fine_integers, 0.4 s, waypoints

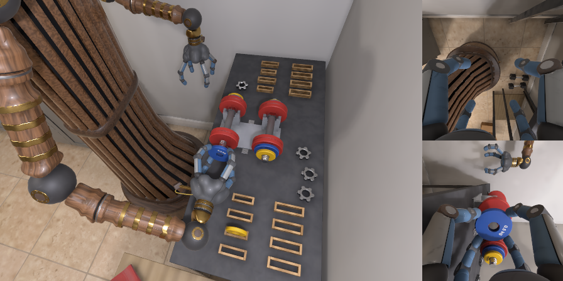R 439 -161 877, 0 100 -7, 70 5 71, 81, tips 0 -49 179, 52 1 179, -1 52 179, -49 1 179. L 211 307 800, 0 -14 -99, 71 70 -10, 136, tips 0 78 179, 77 0 179, 0 -78 179, -77 0 179. Base. Camera 583 -547 1621, -21 50 -84, 96 26 -9
43862,-16081,87726,-7578,-18370,-17112,8131,0,-4850,17858,5191,87,17881,-87,5241,17867,-4938,82,17860,21145,30716,79974,11793,28471,-1981,13561,0,7753,17931,7685,29,17899,23,-7768,17856,-7747,-23,17875,0,0,0

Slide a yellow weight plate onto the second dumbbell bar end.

43831,-15885,87863,-7561,-18349,-17132,6621,0,-3146,17261,2873,226,17174,38,2646,17059,-2531,317,17055,21132,30717,79977,11794,28470,-1979,13535,0,7758,17928,7717,29,17900,29,-7733,17856,-7795,-5,17876,-4,-6,-1
